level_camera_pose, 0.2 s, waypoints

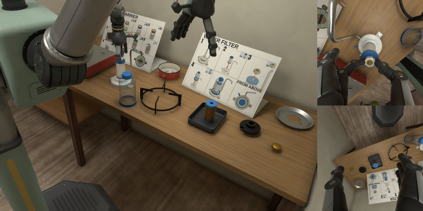R 123 319 755, 0 100 0, -63 0 77, 126, tips 0 -75 145, 23 74 147, 0 74 147, -23 74 147. L -177 616 1224, 1 100 1, -1 1 -100, 19, tips 0 18 144, 23 -79 144, 0 -18 146, -23 -86 142. Base. Camera 1550, 2 60 80, 100 -4 0
R531580439500600500437500577126t500500500i500500500m500500500r500500500 L456654556501600501499501400019t500500500i500500500m500500500r500500500 B500500500

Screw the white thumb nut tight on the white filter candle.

R531580439500600500437500578126 L456654556501600501498501400006t500496499m500508498r500499500
